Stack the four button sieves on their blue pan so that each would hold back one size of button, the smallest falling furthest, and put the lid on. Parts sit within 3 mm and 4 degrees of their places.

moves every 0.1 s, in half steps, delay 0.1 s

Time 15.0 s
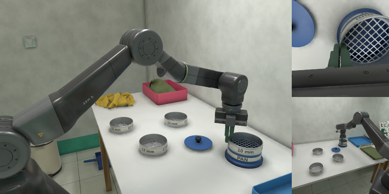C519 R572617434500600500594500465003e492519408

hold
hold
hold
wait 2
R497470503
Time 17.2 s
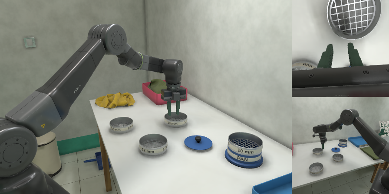C519 R520614500500600500595500530031e461516439

R459512550500490500500
R479506525
hold
hold
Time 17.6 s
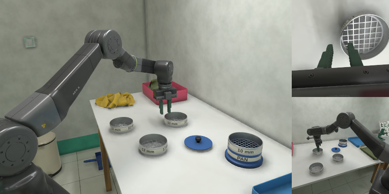C519 R517615505500600500594500533031e458519443

hold
hold
R501500496
hold
R501498496
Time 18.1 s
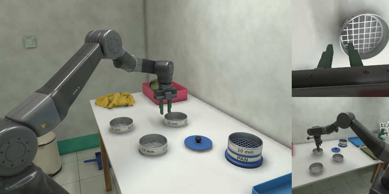C519 R517615505500600500595500533031e459519443

hold
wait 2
R499524497
R499550497
R499558497
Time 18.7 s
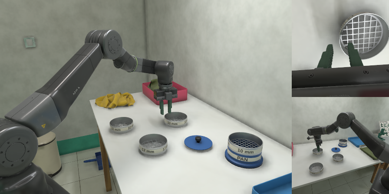C519 R517620505500600500595500533031e459522444

R498544499
R499522497
R499506497
hold
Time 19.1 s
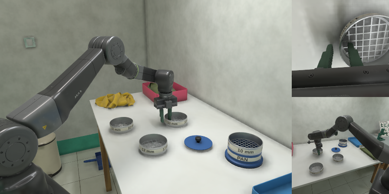C519 R517627505500600500595500533031e460525445

R498498499500500500470
hold
hold
hold
